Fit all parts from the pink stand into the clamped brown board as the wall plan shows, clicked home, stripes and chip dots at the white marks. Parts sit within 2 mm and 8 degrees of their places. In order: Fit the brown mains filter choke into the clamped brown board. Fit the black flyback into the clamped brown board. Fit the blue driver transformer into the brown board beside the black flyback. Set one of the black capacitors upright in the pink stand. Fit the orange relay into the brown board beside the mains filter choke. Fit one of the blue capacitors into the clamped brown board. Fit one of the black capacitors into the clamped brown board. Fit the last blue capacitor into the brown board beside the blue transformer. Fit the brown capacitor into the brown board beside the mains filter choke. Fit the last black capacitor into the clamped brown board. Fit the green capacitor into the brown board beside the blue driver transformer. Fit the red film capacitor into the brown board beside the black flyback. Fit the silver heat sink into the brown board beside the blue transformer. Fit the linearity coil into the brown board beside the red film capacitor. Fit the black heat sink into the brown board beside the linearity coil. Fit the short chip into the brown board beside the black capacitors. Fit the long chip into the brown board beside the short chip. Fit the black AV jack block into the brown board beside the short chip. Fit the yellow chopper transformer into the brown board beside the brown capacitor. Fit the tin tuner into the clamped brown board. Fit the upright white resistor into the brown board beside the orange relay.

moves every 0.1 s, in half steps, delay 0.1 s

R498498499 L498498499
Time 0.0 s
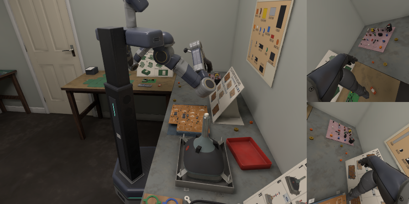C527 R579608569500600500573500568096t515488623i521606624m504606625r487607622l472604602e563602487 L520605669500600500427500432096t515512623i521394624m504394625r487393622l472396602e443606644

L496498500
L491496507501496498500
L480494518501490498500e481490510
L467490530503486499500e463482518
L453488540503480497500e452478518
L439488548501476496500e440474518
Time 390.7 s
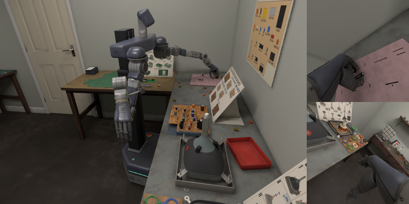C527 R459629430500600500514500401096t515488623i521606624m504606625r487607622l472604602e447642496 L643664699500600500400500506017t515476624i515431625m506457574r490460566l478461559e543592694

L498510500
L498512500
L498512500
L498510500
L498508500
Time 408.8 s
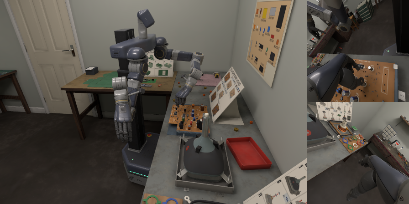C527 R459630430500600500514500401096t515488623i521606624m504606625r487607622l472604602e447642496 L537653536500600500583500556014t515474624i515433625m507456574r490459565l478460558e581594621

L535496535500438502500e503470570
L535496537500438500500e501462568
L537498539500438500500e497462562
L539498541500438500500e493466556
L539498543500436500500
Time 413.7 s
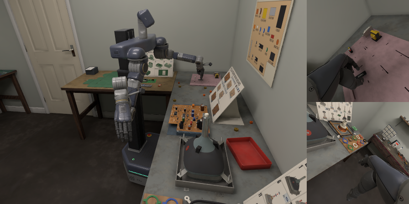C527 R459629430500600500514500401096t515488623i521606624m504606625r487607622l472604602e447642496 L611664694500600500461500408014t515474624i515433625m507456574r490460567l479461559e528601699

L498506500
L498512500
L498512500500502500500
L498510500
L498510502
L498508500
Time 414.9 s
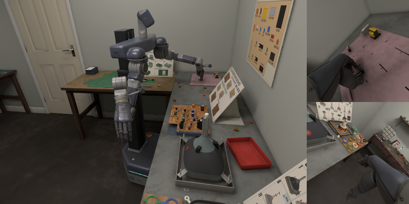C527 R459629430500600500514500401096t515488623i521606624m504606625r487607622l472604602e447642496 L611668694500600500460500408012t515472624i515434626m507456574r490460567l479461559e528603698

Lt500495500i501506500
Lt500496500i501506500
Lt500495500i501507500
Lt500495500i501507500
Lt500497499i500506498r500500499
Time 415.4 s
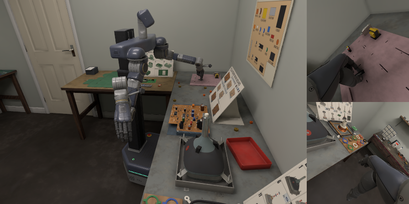C527 R459629430500600500514500401096t515488623i521606624m504606625r487607622l472604602e447642496 L611668694501600500461501408003t515466625i516439627m507456574r490460567l479461559e528603698

Lt500493497i501510496m500500498r500500497l500500498
Lt501491497i502510496m500500497
Lt501489497i502510497m500500497r500500497l501500497
L498502498m500500497r500500497
L498498498t501490497m500500497r500500497l501499498
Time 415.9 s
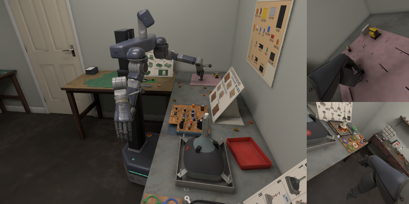C527 R459629430500600500514500401096t515488623i521606624m504606625r487607622l472604602e447642496 L611668694500600500460500408002t515465624i516441626m507456571r490460563l479461557e528603698

L500492500m500500497r500500497l500500498
L500482500e502484504
L498472500m500500497r500500497l500500498
L498464500
L498464502m500500497l500499498
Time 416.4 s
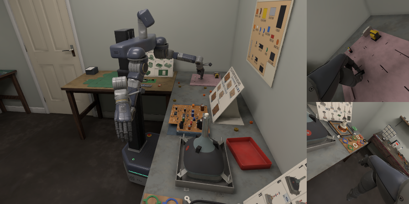C527 R460629430500600500514500401096t515488623i521606624m504606625r487607622l472604602e447642496 L611664694500600500460500408002t515465624i516441626m507456566r491460559l479460554e528600699

L498478500m500500497r499499498l500499498
L498492500
hold
Lm500499499r500498499l500499499
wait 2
L498488480500512500500
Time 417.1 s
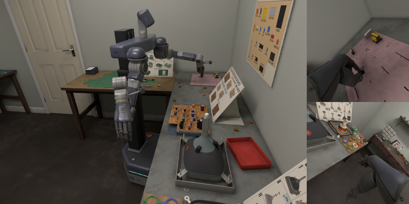C527 R459629430500600500514500401096t515488623i521606624m504606625r487607622l472604602e447642496 L611660694500600500460500408002t515465624i516441626m507455563r490458556l478458551e528598699

L499478454500526500500
L499476428500536500500e502482504
L498480408500542500500e508484502
L496484396500542500500e514492498
L494488392500540500500e522496494
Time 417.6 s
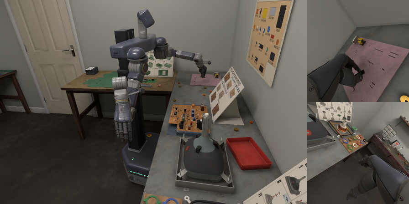C527 R459629430500600500514500401096t515488623i521606624m504606625r487607622l472604602e447642496 L611655676500600500435500424002t515465624i516441626m507455563r490458556l478458551e528595700

L492490392500538500500e528496492
L490492392498536500500e536504485
L488494392498532500500e542502483
L484494392500528500500
L482494392500526500500
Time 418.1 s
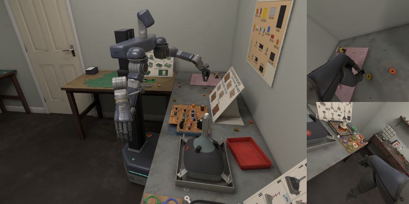C527 R459629430500600500514500401096t515488623i521606624m504606625r487607622l472604602e447642496 L609653646500600500413500450002t515465624i516441626m507455563r490458556l478458551e537595697

L480494392498526500500e557510465
L476494394498524500500e561504459
L472496395500522500500e563508453
L470496395500520500500e565512443
L468496395498518500500t502491498r500499500e563512435
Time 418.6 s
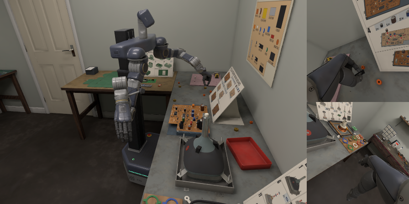C527 R459629430500600500514500401096t515488623i521606624m504606625r487607622l472604602e447642496 L602652616500600500404500471002t515465624i516441626m507455563r490458556l478458551e554597686

L464496397498518500500e559514427
L460496399500518498500e557512421
L458498399500518500500e554512413
L454498401500516500500e548512407
L450498403500516500500e540512403
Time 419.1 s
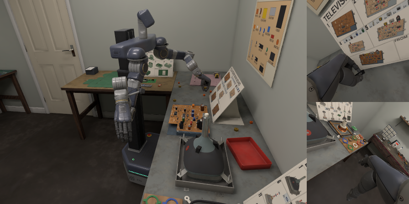C527 R459629430500600500514500401096t515488623i521606624m504606625r487607622l472604602e447642496 L592651587501600500401501488002t516465625i516441626m507455563r490457556l478458551e570601665

L448498405498514500500e532508401
L446500407498514500500
L444500409500514500500
L440500409500514500500e508506394
L436498411498514500500e498502392
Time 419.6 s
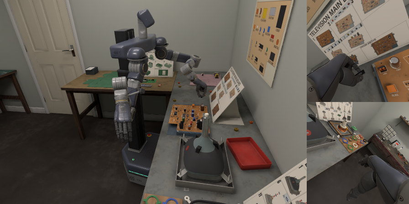C527 R459630430500600500514500401096t515488623i521606624m504606625r487607622l472604602e447642496 L577651560501600500400501501002t516465625i516441626m507455563r490457556l478458551e578604636

L434500415498512500500e490504396
L433502417500512500500e482504398
L431502417500512500500e474502400
L429502419498510500500e466500401
L427506421498508498500e460502407
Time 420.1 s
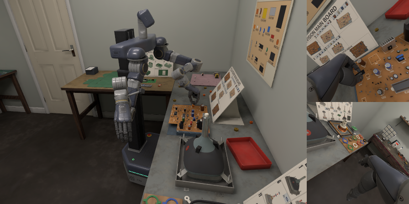C527 R459630430500600500514500401096t515488623i521606624m504606625r487607622l472604602e447642496 L558651536501600500401501513002t516465625i516441626m507455563r490457556l478458551e575605607

L429508425498508498500e454500413
L437510437498506500500e457498429
L449514453498504500500
L463516467498504500500
L474518478
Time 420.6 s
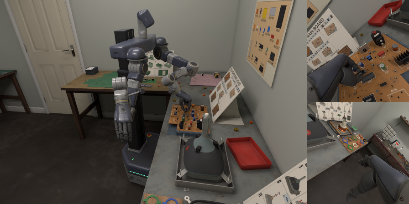C527 R459630430500600500514500401096t515488623i521606624m504606625r487607622l472604602e447642496 L542655518502600500402502518002t516465625i516441626m507455563r490457556l478458551e563605585

L486518490
L494518498
L498514500
L500510502
L500506504
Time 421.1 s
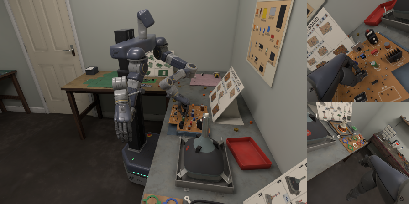C527 R459630430500600500514500401096t515488623i521606624m504606625r487607622l472604602e447642496 L539659515502600499402502519002t516465625i516441626m507455563r490457556l478458551e560607583

hold
hold
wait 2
Lt502490497
L500498504
hold
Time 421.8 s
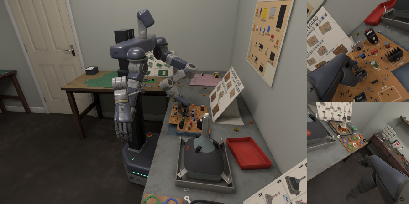C527 R459630430500600500514500401096t515488623i521606624m504606625r487607622l472604602e447642496 L539660515502600499402502519002t516465625i516441626m507455563r490457556l478458551e560608583

hold
hold
L500502502502506502500
L500504504502512502500
L500502504502510502500
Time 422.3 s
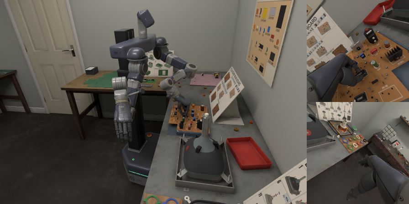C527 R459630430500600500514500401096t515488623i521606624m504606625r487607622l472604602e447642496 L540660516501600500402501522002t516465625i516441626m507455563r490457556l478458551e560608583

hold
Lt500490497
hold
hold
L498500502
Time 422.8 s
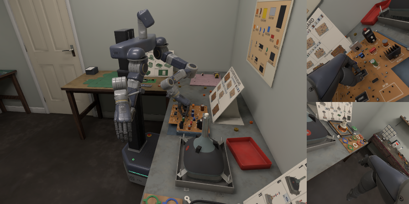C527 R459630430500600500514500401096t515488623i521606624m504606625r487607622l472604602e447642496 L539661516500600501403500525002t516465625i516441626m507455563r490457556l478458551e561608584

L498502502
hold
L500502502
hold
L500502502
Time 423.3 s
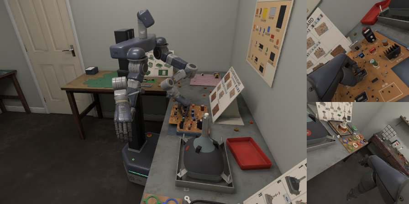C527 R459630430500600500514500401096t515488623i521606624m504606625r487607622l472604602e447642496 L539661516500600501403500525002t515465625i516441626m507455563r490457556l478458551e561608584

L498502502
L498504502
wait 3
L500498502
hold
L500498502498498500500
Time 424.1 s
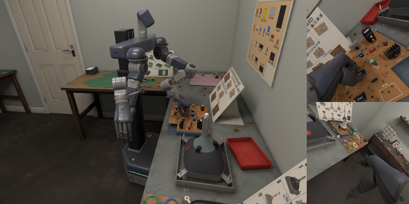C527 R459630430500600500514500401096t515488623i521606624m504606625r487607622l472604602e447642496 L539662516500600501403500525002t516465625i516441626m507455563r490457556l478458551e561608584

L500498502498496500500
L500498504500496500500
hold
L498500502
L498502502
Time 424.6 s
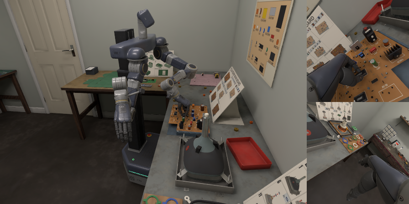C527 R459630430500600500514500401096t515488623i521606624m504606625r487607622l472604602e447642496 L539662516500600501403500523002t516465625i516441626m507455563r490457556l478458551e560609584

hold
L500502502
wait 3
Lt500495499i500505499
Lt500499500i500500501
Lt500502500i500499500
Lt500503499i500498499
Lt500504500i500496499
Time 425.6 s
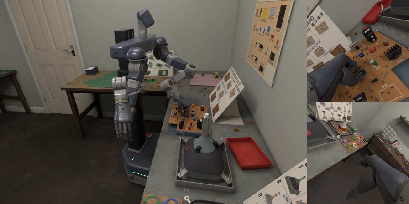C527 R459630430500600500514500401096t515488623i521606624m504606625r487607622l472604602e447642496 L539662516500600501403500523004t515466625i516440627m507455562r490457556l478458551e560609584

Lt500504500i499495500m500500502r500501502l500501501
Li499497500m500503504r500502504l501503503
Lt500501500m500500505r500501503l501502505
Lm500502506r500501506
Lm499500507l500500502
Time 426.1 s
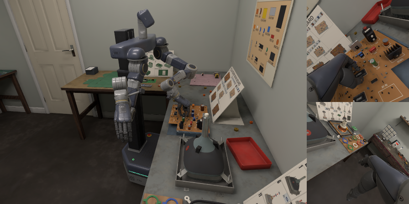C527 R459630430500600500514500401096t515488623i521606624m504606625r487607622l472604602e447642496 L539662516500600501403500523010t515471625i515435626m507457566r490459559l479461554e560609584

Lt500499500i500501500r500501505l500500503
Lm500499503r500500502
L498492502m500499502r500500502l500500503
L498482502e502486494
L500480506
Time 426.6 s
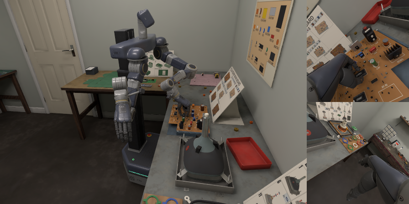C527 R459630430500600500514500401096t515488623i521606624m504606625r487607622l472604602e447642496 L539662516500600501403500523009t515470625i515436626m506457573r490460565l479461558e560609584

L502490514498496500500
L500498514
L500498508500498500500
hold
hold
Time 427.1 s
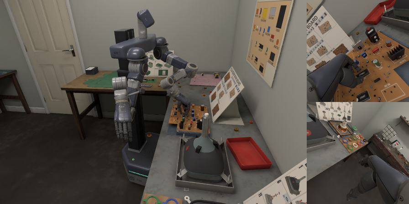C527 R459630430500600500514500401096t515488623i521606624m504606625r487607622l472604602e447642496 L540659518500600500402500521009t515470625i515436626m506456574r490460566l478461559e561607585

hold
Lt500494500i501507500
hold
Lt500494500i501507500
Lt500494499i501507499
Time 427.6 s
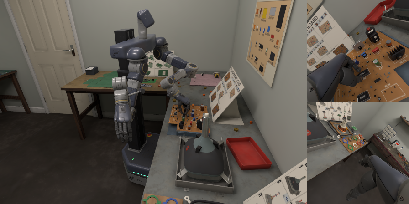C527 R459630430500600500514500401096t515488623i521606624m504606625r487607622l472604602e447642496 L540659518500600500402500521001t515465625i516442626m506456574r490460566l478461559e561607585

Lt500494499i501507499
hold
Lt500496500
Lt500498499i500504499
Lt500496498i500505498m500500498r500500498l501500498
Li501506498m500500497r500500497
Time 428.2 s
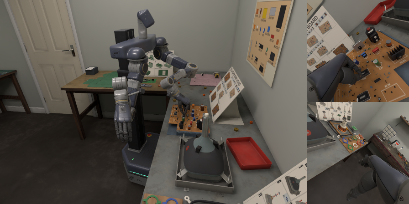C527 R459630430500600500514500401096t515488623i521606624m504606625r487607622l472604602e447642496 L540659518500600500402500521000t515460625i517448626m506456574r490460566l478461559e561607585

L498502502t500495499m500500497l501500497
L498506502m500500497r500500497
L500508502m500500497l500499498
L500510502r499499498
L500514502
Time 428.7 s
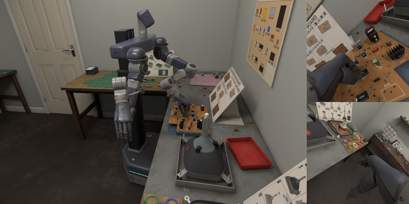C527 R459630430500600500514500401096t515488623i521606624m504606625r487607622l472604602e447642496 L540660518500600500402500521000t515460624i517449625m506456570r491460562l479460556e561608585

L498520502t500496498i500503499
L498526502
L498532504t502483493i503514494
L496534504t504469486i505525486m500500499r500499499l500500499
Lt505463481i507531481m500500497r500499497l500499498
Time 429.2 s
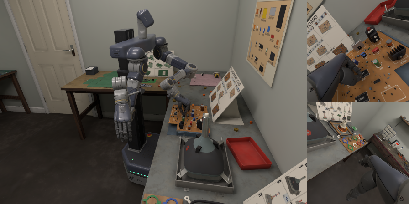C527 R459629430500600500514500401096t515488623i521606624m504606625r487607622l472604602e447642496 L540661517501600498402502520000t515462624i517452624m506456569r490459561l479460555e561609585

hold
Lm500500497r500499497l500499498
L494528504m500499497l500499498
L494520504r500499498
L494512504i507530480
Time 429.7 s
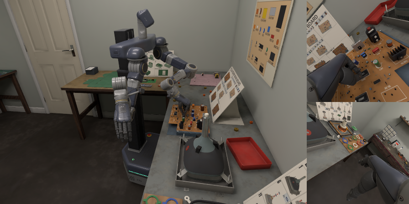C527 R459630430500600500514500401096t515488623i521606624m504606625r487607622l472604602e447642496 L540661517501600498402502520000t514461624i517453624m506456564r490458557l478458552e561609585

L494506504t506464481
L494502504e500494498
Lt507467483i506528482
Lt508470486i506526485
Lt508470485i505527484
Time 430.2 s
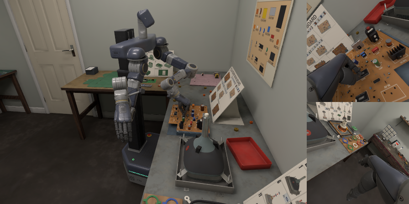C527 R459630430500600500514500401096t515488623i521606624m504606625r487607622l472604602e447642496 L540661517500600500402500520000t510459623i518454624m506455563r490457556l478458551e561608585

Lt509469484i506528483
Lt508468483i506529481
Lt508469484i506528483
Lt509465482i507531480
L502502502t510474487i503516489m500499499r500499499l500500499
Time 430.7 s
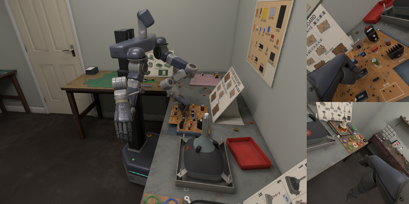C527 R459630430500600500514500401096t515488623i521606624m504606625r487607622l472604602e447642496 L539661518500600500402500521000t509448619i520466618m506455563r490457556l478458551e561608585

L500506502t508490496i502504498m500499497r500499498l500499498
L500510502t506499500i500496502r500499498
L500512502t505507503i499489505m500499498r500499498l500499498
L500520504t505509504i499488505m500501501r499500500l501501501
L500526502t505510505i499489504m500502504r500501503l501502503
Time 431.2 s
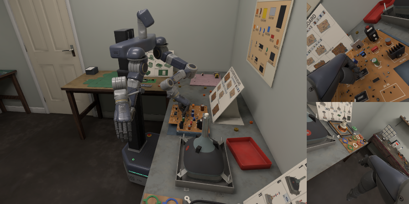C527 R459629430500600500514500401096t515488623i521606624m504606625r487607622l472604602e447642496 L540662517501600500402501521000t509447618i520461620m506453560r490456554l477457549e561609585

L500532504t506498501i501502499m500502505r500502504l501502504
L500536504t509486494i504514492
L502536504t510481490i504520487m500500502l501500500
Li504516489m500500501r500499499
Lt510485493i504514490m500501500r500499498l500499499
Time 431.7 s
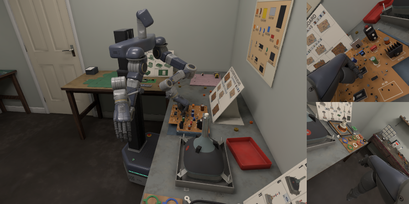C527 R458629430501600500514500401096t515488623i521606624m504606625r487607622l472604602e447642496 L538663518501600499402501521000t508442615i520468617m506454563r490458558l479459552e560609585

hold
L512526502l500500499
L512514502i501508495
L510502500i501505496
L500484504t506491496i501503497m501501499r500499498l500499499
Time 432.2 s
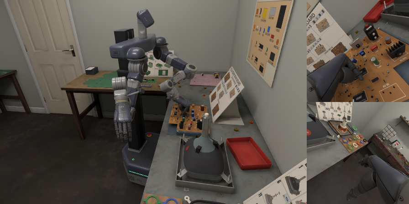C527 R460630430500600500514500401096t515488623i521606624m504606625r487607622l472604602e447642496 L540664517501600500402501521000t510440615i521472615m506453563r490457556l478458551e560610585

L496478504t505497499i501498501m501500499l500499498e506486498
L496488504t504504502i499488508m500499498r500499498
Lt503512505i498481511m500499498r499499498l500499498
Lt502515506i499480510m500502499r499500500l500500501
Lm501504501r500501503l501501503
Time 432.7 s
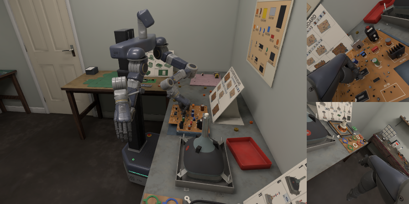C527 R459629430500600500514500401096t515488623i521606624m504606625r487607622l472604602e447642496 L540661518500600500402500521000t510444617i519465619m506451563r490456554l478457549e561608585

Li501490504m500504503r500502504l501502504
Li501492503m500502504r500502504l501502504
L500490504t503509503i502490504m500501503
L502474506t502521504i500479506m500501505r500501504l501501504
L516466520500498500500t501534503i500466505m500501507r500501505l501501504
